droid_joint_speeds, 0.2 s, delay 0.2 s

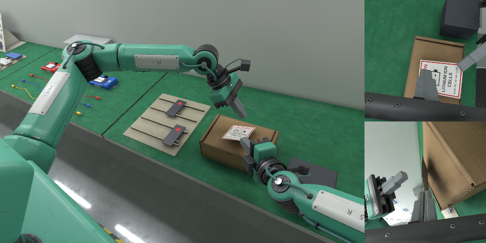R joints 108 49 -128 128 -28 -24 36, 560 -64 925, 58 77 -27, -24 -15 -96, 0. L joints 104 27 -101 91 -65 55 -26, 636 -16 955, 8 -52 -85, -99 -10 -3, 0. Torso joints 514. Base. Camera 159 -241 1449, 50 52 -69, 60 -78 -16

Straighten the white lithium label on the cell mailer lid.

[0.01, 0.00, -0.01, 0.00, 0.00, 0.00, 0.01, 1.00, 0.00, 0.00, 0.00, -0.01, 0.00, 0.01, 0.00, 1.00, -0.003, 0.000, 0.000, 0.00]
